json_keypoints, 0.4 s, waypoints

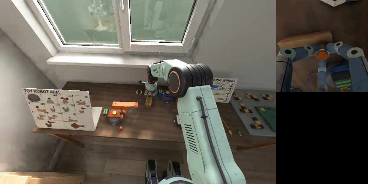R 570 147 59, 0 0 -100, 68 -73 0, 20, tips 0 -17 145, 15 9 146, -16 10 146. Base. Camera 52 215 724, 62 4 -78, 6 -100 0
{"arm": {"points": [569.9, 147.5, 178.8, 556.7, 161.6, 58.7, 583.6, 132.4, 58.9], "thumb": [0.0, -16.9, 145.2], "index": [15.5, 8.9, 145.6], "middle": [-16.2, 9.5, 145.6]}, "base": [0.0, 0.0, 0.000]}

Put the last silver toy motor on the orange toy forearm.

{"arm": {"points": [569.1, 146.5, 203.8, 561.8, 156.3, 83.8, 578.8, 138.0, 83.9], "thumb": [0.0, 7.0, 131.3], "index": [-14.4, -8.5, 122.2], "middle": [13.8, -8.2, 122.1]}, "base": [0.0, -0.1, 0.000]}
